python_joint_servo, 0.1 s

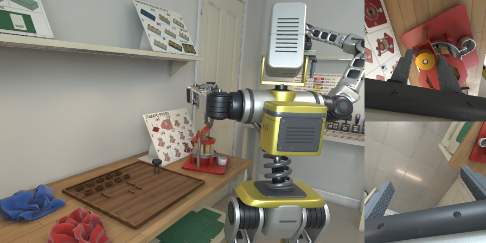R joints -22 142 53 83 -42 108 -144, 378 -244 518, 0 0 -100, 0 100 0, 110. L joints 91 13 -85 41 -93 94 -33, 606 151 219, 0 0 -100, -88 -48 1, 39. Torso joints 466. Base. Camera -881 429 522, 98 -8 -20, -7 -100 4
right.servo_j([-0.380, 2.486, 0.922, 1.457, -0.735, 1.884, -2.515])
right.gripper.move(0.110)
left.servo_j([1.591, 0.228, -1.484, 0.724, -1.622, 1.648, -0.580])
left.gripper.move(0.039)
torso.move(0.466)
base.move(0.000, 0.000, 0.000)

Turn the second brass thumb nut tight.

left.servo_j([1.589, 0.228, -1.479, 0.721, -1.623, 1.650, -0.085])
